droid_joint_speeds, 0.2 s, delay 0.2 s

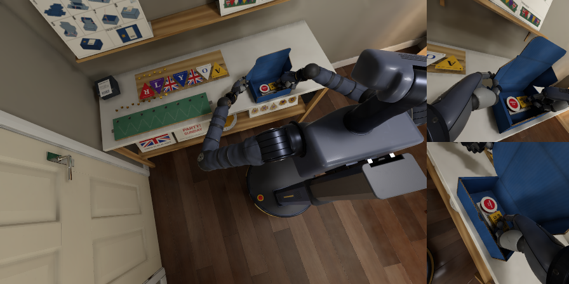R joints 31 27 -50 110 30 -80 25, 473 -64 798, -11 -6 -99, 85 50 -13, 0, tips 33 78 95, 29 110 122, 6 40 64, -10 38 59, -22 37 55. L joints 11 49 -30 105 83 -28 31, 505 144 855, 0 -86 -51, -100 0 0, 0, tips 33 -78 94, 27 -114 120, 6 -40 64, -10 -38 59, -22 -37 55. Torso joints 678. Base. Camera -86 407 1806, 33 2 -94, -24 -97 -10

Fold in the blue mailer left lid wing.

[0.01, -0.02, -0.01, -0.01, -0.01, -0.01, 0.01, 1.00, 0.000, 0.000, 0.000, 0.000, 0.000, 0.000, 0.000, 0.000, 0.000, 0.000, 0.000, 0.000, 0.000, 0.000, 0.000, 0.19, -0.64, 0.02, -0.22, -0.82, -0.28, 0.46, 1.00, 0.000, 0.000, 0.000, 0.001, 0.007, 0.000, 0.000, 0.000, 0.000, 0.000, 0.000, 0.000, 0.000, 0.000, 0.000, 0.001, 0.000, 0.000, 0.00]
